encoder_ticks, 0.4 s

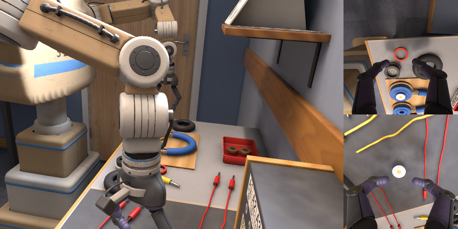R joints 104 42 -130 61 -65 23 -44, 460 -477 46, 0 0 -100, -90 44 0, 47, tips 0 -32 130, 0 32 130. L joints 110 28 -122 110 -63 6 -11, 372 232 60, 0 0 -100, 100 0 0, 51, tips 0 34 146, 0 -34 147. Torso joints 440. Base. Camera 554 -838 419, -13 93 -34, 98 16 6
3226,2529,574,2737,1306,2306,1553,47,0,-32,130,0,32,130,3296,2370,660,3301,1334,2122,1924,51,0,34,146,0,-34,147,440,0,0,2048

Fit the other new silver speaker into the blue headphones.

3182,2511,574,2698,1337,2310,1550,47,0,-32,130,0,32,130,3295,2370,660,3300,1334,2122,1923,52,0,34,146,0,-34,147,440,0,0,2048
